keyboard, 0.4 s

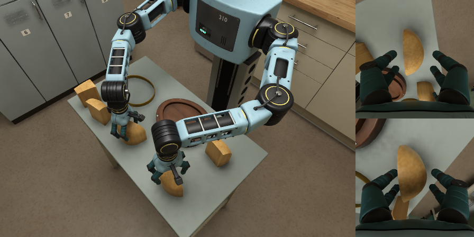R -201 769 486, 0 100 0, -34 0 -94, 64, tips 19 -40 131, 19 40 131, -19 40 131, -19 -40 131. L -30 717 288, 0 100 -1, -92 -1 -39, 69, tips 19 43 131, 19 -43 131, -19 -43 131, -19 43 131. Base. Camera 1655, 0 82 57, 100 0 0

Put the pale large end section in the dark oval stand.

R> f9 w1 x18 thumb 0 8 0 index 0 -11 -1 middle 0 -10 -1 ring 0 10 -1 L> a2 f41 w5
